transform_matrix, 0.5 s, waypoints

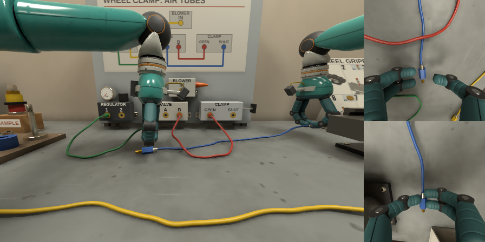R 611 -396 30, -6 -9 -99, 99 11 -7, 5, tips 0 -14 130, 12 7 130, -12 10 131. L 486 72 23, -13 6 -99, -97 -21 12, 29, tips 0 24 129, 12 -23 130, -12 -23 130. Base. Head 0 12. Camera 192 0 137, 98 0 -21, 0 -100 0
right matrix: -0.120 0.991 -0.060 0.611 0.989 0.115 -0.090 -0.396 -0.082 -0.070 -0.994 0.030; gripper: 0.005; thumb: 0.000 -0.014 0.130; index: 0.012 0.007 0.130; middle: -0.012 0.010 0.131
left matrix: 0.199 -0.971 -0.134 0.486 -0.977 -0.208 0.055 0.072 -0.081 0.120 -0.989 0.023; gripper: 0.029; thumb: 0.000 0.024 0.129; index: 0.012 -0.023 0.130; middle: -0.012 -0.023 0.130
base: 0.000 0.000 0.000
head: 0.001 0.209

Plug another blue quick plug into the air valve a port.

right matrix: -0.122 0.991 -0.056 0.611 0.989 0.117 -0.086 -0.395 -0.078 -0.066 -0.995 0.030; gripper: 0.000; thumb: 0.000 0.002 0.119; index: 0.012 -0.004 0.123; middle: -0.012 -0.005 0.123
left matrix: 0.250 -0.959 -0.136 0.488 -0.965 -0.259 0.048 0.069 -0.081 0.120 -0.989 0.001; gripper: 0.030; index: 0.012 -0.022 0.131; middle: -0.012 -0.023 0.131
